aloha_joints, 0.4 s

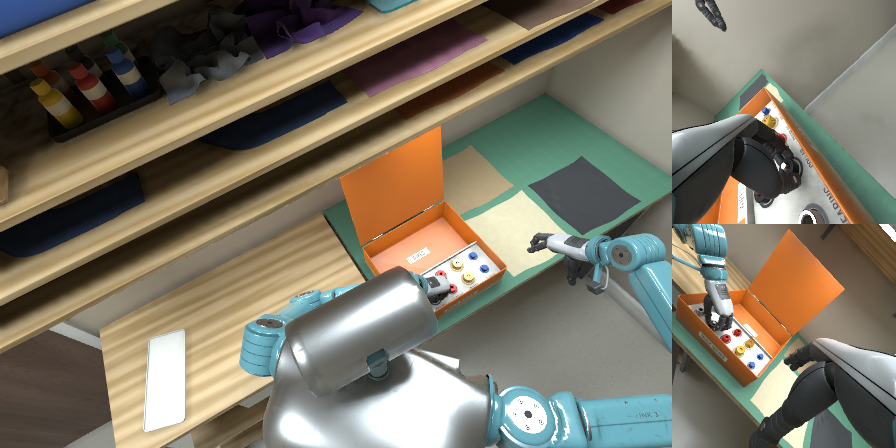R joints 90 77 -76 106 105 -63 -24, 471 -327 262, 0 0 -100, 63 78 0, 96, tips 15 -12 123, 21 106 124, 4 106 125. L joints 39 9 -63 110 18 -80 27, 393 -68 72, 0 0 -100, -72 70 0, 20, tips 15 -28 124, 21 -62 125, 4 -64 125. Torso joints 307. Base. Camera -56 -77 1178, 48 29 -83, 29 -94 -16
[0.687, 0.164, -1.095, 1.918, 0.315, -1.405, 0.476, 0.21, 0.015, -0.028, 0.124, 0.021, -0.062, 0.125, 0.004, -0.064, 0.125, 1.570, 1.338, -1.319, 1.848, 1.836, -1.106, -0.426, 1.00, 0.015, -0.012, 0.123, 0.021, 0.106, 0.124, 0.004, 0.106, 0.125, 0.307, 0.000, 0.000, 0.000]

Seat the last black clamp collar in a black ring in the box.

[0.685, 0.167, -1.095, 1.922, 0.315, -1.405, 0.477, 0.25, 0.015, -0.026, 0.124, 0.022, -0.065, 0.125, 0.004, -0.067, 0.125, 1.570, 1.338, -1.319, 1.848, 1.835, -1.106, -0.426, 1.00, 0.015, -0.012, 0.123, 0.021, 0.106, 0.124, 0.004, 0.106, 0.125, 0.307, 0.000, 0.000, 0.000]
